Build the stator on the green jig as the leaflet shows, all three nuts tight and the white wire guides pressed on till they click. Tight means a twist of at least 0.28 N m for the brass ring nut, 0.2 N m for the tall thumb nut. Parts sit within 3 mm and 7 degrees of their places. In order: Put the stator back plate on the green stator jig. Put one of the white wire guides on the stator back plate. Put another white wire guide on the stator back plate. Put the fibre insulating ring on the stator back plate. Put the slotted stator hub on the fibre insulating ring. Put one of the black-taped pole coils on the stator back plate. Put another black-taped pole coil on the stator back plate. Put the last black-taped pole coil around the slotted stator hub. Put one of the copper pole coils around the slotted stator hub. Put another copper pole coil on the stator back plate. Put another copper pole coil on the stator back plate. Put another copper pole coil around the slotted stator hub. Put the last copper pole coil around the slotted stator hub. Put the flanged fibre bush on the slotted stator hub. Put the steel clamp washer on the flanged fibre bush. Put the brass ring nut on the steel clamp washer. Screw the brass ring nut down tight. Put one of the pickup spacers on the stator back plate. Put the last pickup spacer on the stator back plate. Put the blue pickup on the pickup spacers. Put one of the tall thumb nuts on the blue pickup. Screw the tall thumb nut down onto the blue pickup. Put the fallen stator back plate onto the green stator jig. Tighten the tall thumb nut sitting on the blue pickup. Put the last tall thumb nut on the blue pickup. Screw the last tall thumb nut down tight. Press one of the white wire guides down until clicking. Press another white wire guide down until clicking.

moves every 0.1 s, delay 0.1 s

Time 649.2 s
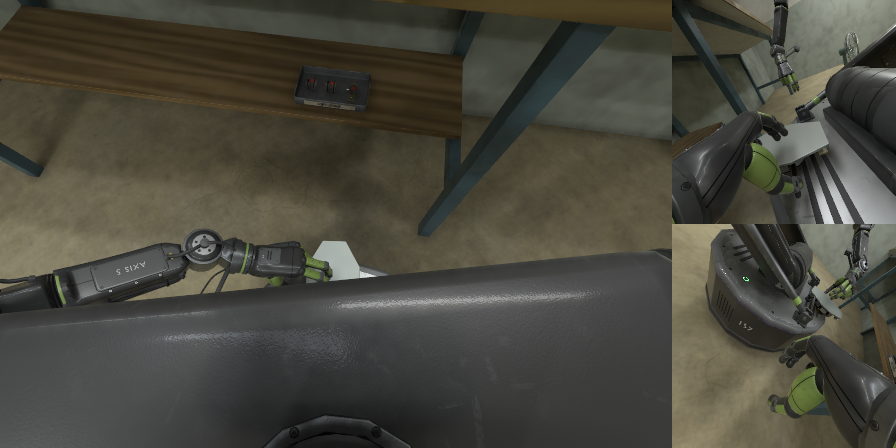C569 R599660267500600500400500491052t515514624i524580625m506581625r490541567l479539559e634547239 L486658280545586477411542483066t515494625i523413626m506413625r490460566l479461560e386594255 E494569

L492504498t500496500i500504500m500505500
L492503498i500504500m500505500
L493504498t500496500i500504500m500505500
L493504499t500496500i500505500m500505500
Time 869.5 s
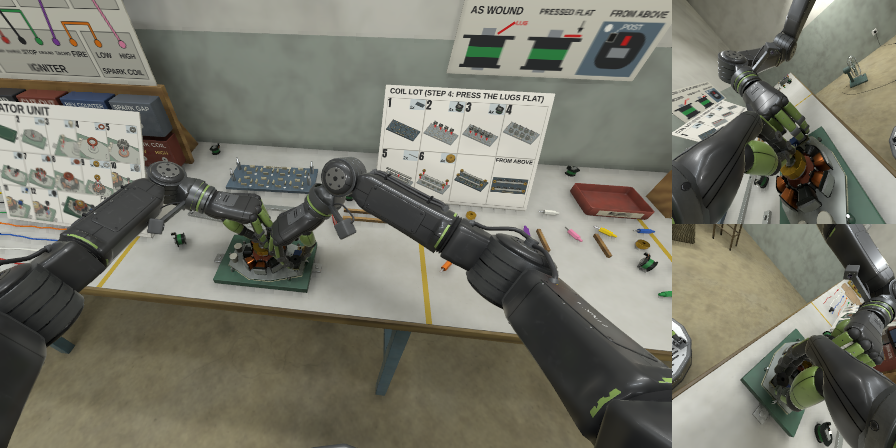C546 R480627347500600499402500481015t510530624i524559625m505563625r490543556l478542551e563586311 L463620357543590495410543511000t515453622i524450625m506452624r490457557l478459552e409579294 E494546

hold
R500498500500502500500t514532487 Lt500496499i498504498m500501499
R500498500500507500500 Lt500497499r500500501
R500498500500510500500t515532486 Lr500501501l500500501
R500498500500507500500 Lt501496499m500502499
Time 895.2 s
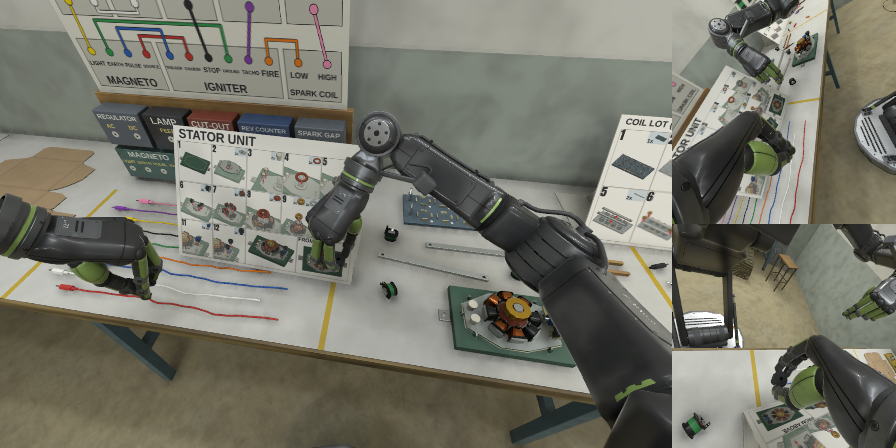C546 R503606333501600497429499430018t515529624i524562626m506562626r490543556l478542551e575578312 L432590309500600500410500456000t516454623i524450626m506453624r490458558l478459553e367554240 E494546

hold
B499496500
Rt503514496i498492497 B498488499
R503499499 B496478499
B494469498
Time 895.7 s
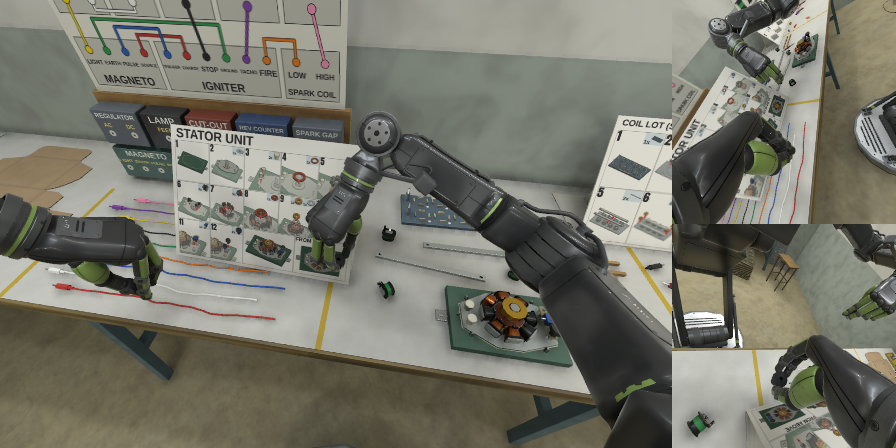C546 R503606332502600497429500430018t515529624i524562625m506562626r490543556l478542551e576578312 L433591309501600500410501456000t516454623i524450626m506453624r490458558l478459553e368554240 E494546

B492460497
B490452497
B489446497
B489442497
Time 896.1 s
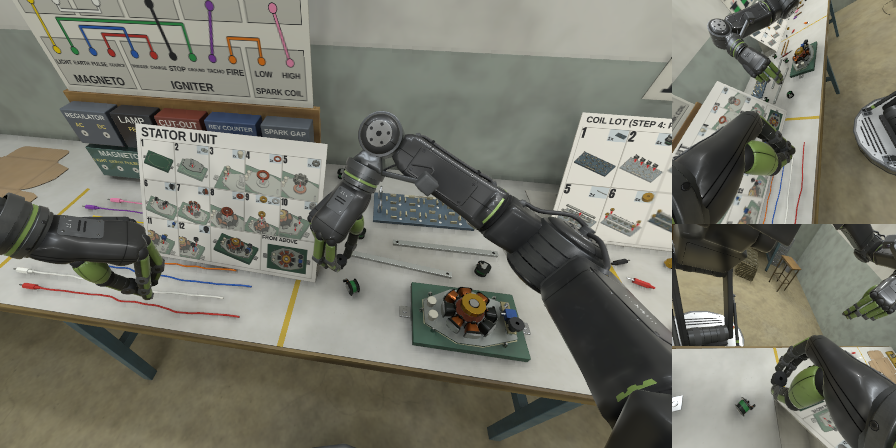C546 R503607332501600497429499430018t516529624i524562625m506562626r489543556l478542551e573578312 L433590308500600500410500456000t516454623i524450626m506453624r490458558l478459553e365554240 E494546

B488437496
Rt500514496 B487435496
B487434496
B487435496
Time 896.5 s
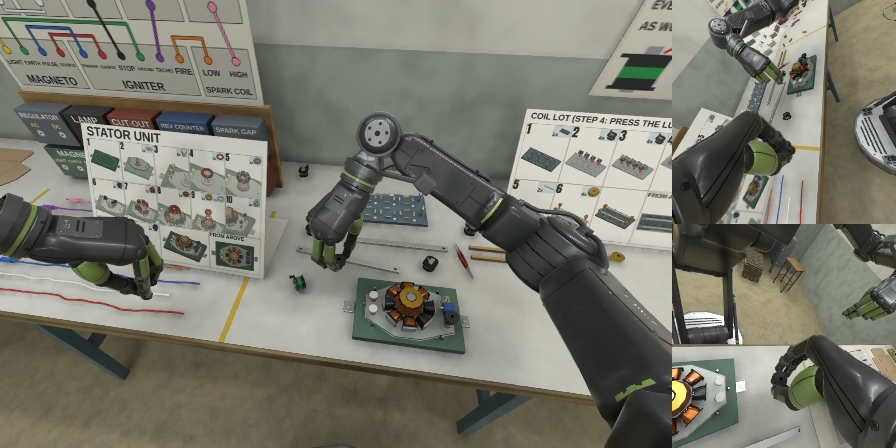C546 R503607333501600497429499430018t515529624i524562625m506562626r490543556l478542551e571578312 L432590309500600500410500456000t516454623i524450626m506453624r490458558l478459553e364554240 E494546

B488437496
B488441497
B489446497
R499499499500499500500 B491452497
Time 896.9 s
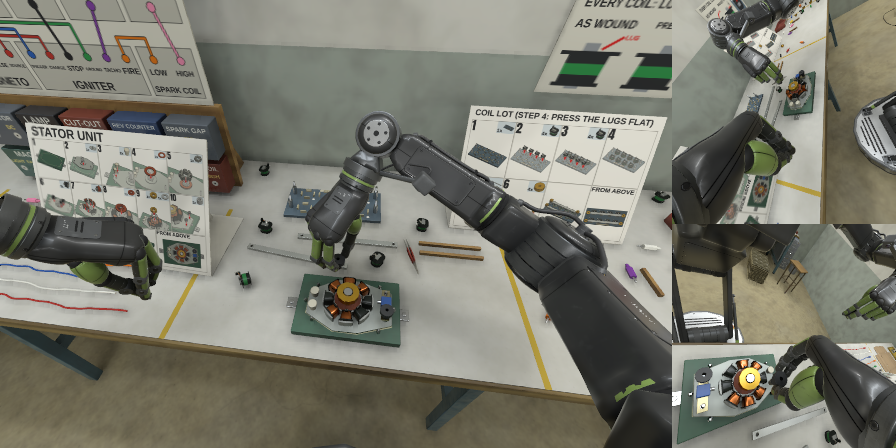C546 R502607333501600497429499430018t515529624i524562625m506562626r489543556l478542551e571578312 L432590309500600500410500456000t516454623i524450626m506453624r490458558l478459553e364553240 E494546

B493460497
B494468498
B495478499
B497487499
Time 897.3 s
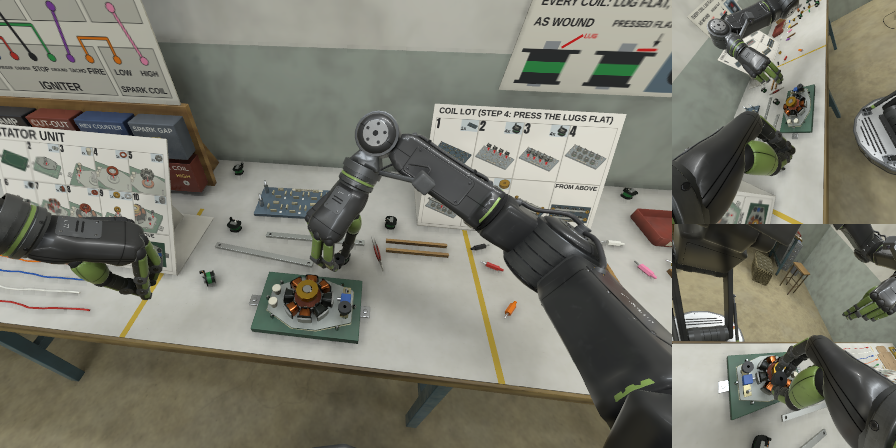C546 R502607333501600497429499429018t515529624i524562625m506562626r490543556l478542551e572578312 L431590309500600500410500456000t516454623i524450626m506453624r490458558l478459553e365554240 E494546

hold
R498499499
hold
hold
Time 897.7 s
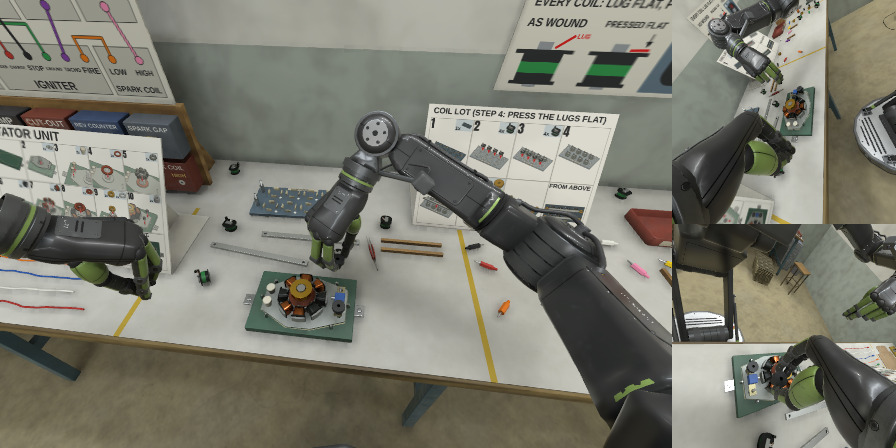C546 R502607333501600497429499429018t515529624i524562625m506562626r490543556l478542551e575578312 L432590309500600500410500456000t516454623i524450626m506453624r490458558l478459553e368554240 E494546

hold
hold
hold
hold
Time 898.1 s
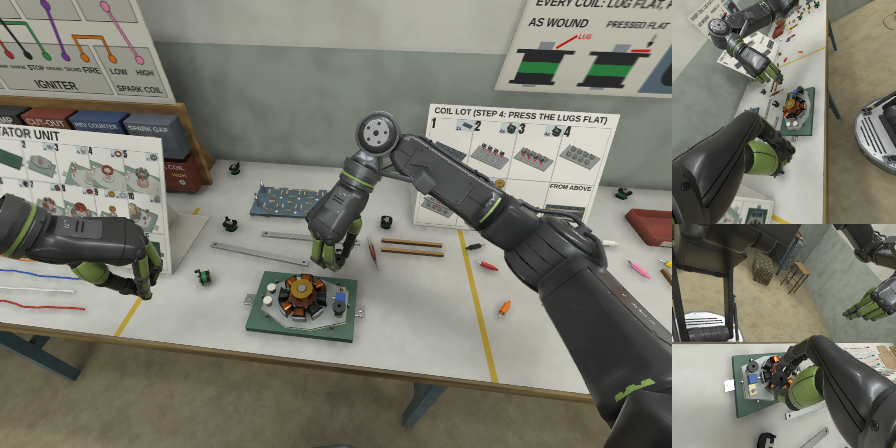C546 R503606333501600497429499429018t515529624i524562625m506562626r490543556l478542551e574578312 L432590309500600500410500456000t516454623i524450626m506453624r490458558l478459553e367554240 E494546

hold
L501499499
R502506499
R503520499
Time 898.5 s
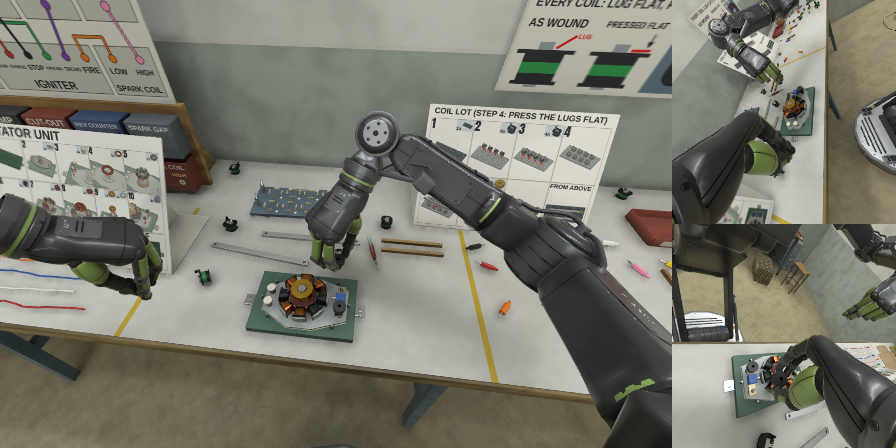C546 R503607333501600497429499429018t515529624i524562625m506562626r490543556l478542551e575578312 L432590309500600500410500456000t516454623i524450626m506453624r490458558l478459553e368554240 E494546

R504531499
R504534499
R504527499
R503513499t500514496i499493498
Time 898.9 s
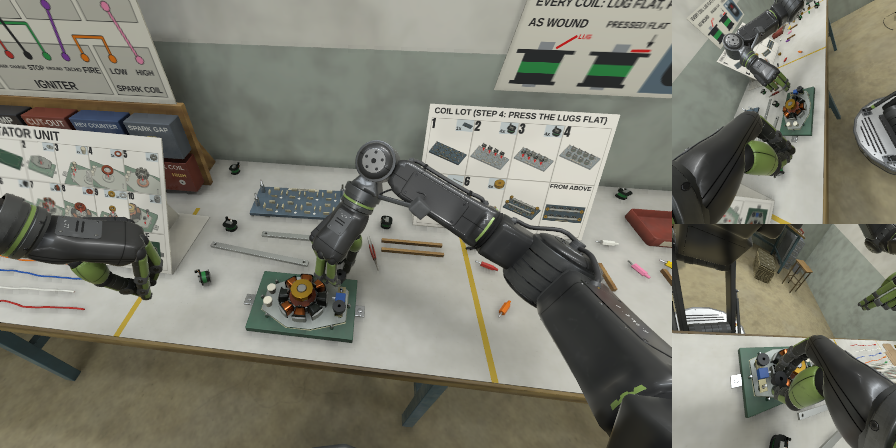C546 R504620332501600497429499429018t515529624i524562625m506562626r489543556l478542551e575584309 L432590309500600500410500456000t516454623i524450626m506453624r490458558l478459553e367554240 E494546

hold
hold
hold
hold
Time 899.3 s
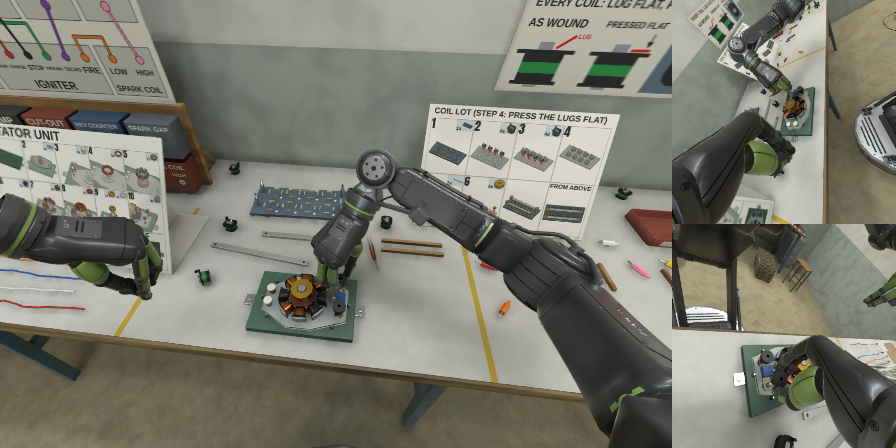C546 R504622332501600497429499429018t514529624i524562625m506562626r490543556l478542551e576585308 L432590309500600500410500456000t516454623i524450626m506453624r490458558l478459553e367554240 E494546

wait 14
Rt502514496m500493497
hold
hold
hold
hold
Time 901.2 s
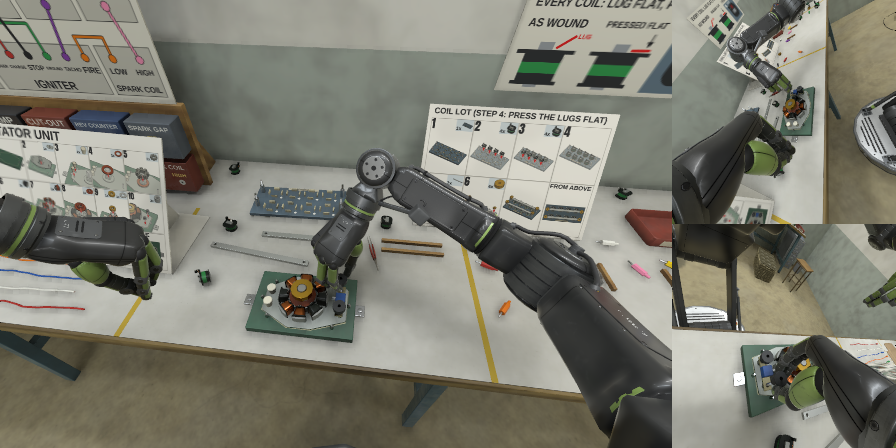C546 R504622332501600497429499429018t515529624i524562625m506562626r489543556l478542551e576585308 L432590309500600500410500456000t516454623i524450626m506453624r490458558l478459553e367554240 E494546

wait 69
R502503499502500501500
R503506499503500503500
R502505499
R501503499
